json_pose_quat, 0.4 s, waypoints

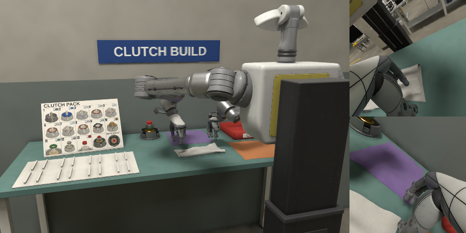R 583 66 56, 1 -1 -100, 100 5 0, 44, tips 14 20 134, 26 81 135, 7 81 135, -11 44 72. L 564 289 56, 0 0 -100, 93 38 0, 28, tips 14 -20 134, 16 -81 135, 7 -47 80, -11 -44 71. Base. Camera -825 635 564, 94 -23 -25, -24 -97 0
{"right": {"position": [0.583, 0.066, 0.056], "rotation": [0.004, 0.688, 0.726, 0.000], "gripper": 0.044, "thumb": [0.014, 0.020, 0.134], "index": [0.026, 0.081, 0.135], "middle": [0.007, 0.081, 0.135], "ring": [-0.011, 0.044, 0.072]}, "left": {"position": [0.564, 0.289, 0.056], "rotation": [0.001, 0.558, 0.830, 0.001], "gripper": 0.028, "thumb": [0.014, -0.020, 0.134], "index": [0.016, -0.081, 0.135], "middle": [0.007, -0.047, 0.080], "ring": [-0.011, -0.044, 0.071]}, "base": [0.000, 0.000, 0.000]}

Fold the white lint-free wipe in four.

{"right": {"position": [0.549, 0.089, 0.064], "rotation": [0.004, 0.492, 0.870, 0.000], "thumb": [0.014, 0.021, 0.134], "index": [0.025, 0.082, 0.135]}, "left": {"position": [0.564, 0.311, 0.063], "rotation": [0.001, 0.388, 0.921, -0.002], "gripper": 0.027, "ring": [-0.011, -0.043, 0.071]}}
